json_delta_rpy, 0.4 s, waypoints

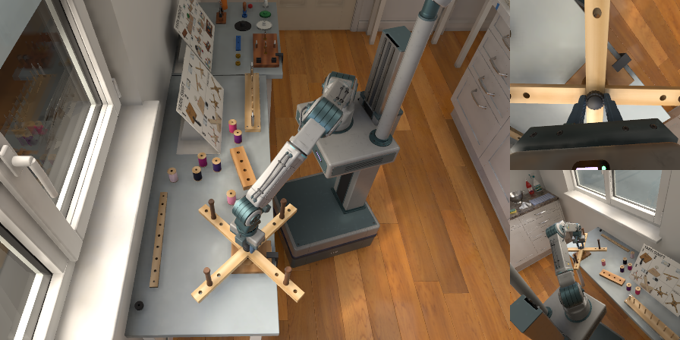R 545 409 857, 1 0 -100, -57 82 0, 32. Base. Camera 701 990 2065, -18 -58 -79, -96 29 0

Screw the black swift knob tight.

{"arm": {"position": {"x": -1.4, "y": -1.4, "z": -0.2}, "rotation": {"roll": -0.1, "pitch": 0.7, "yaw": -50.9}, "grip": 0.00}}
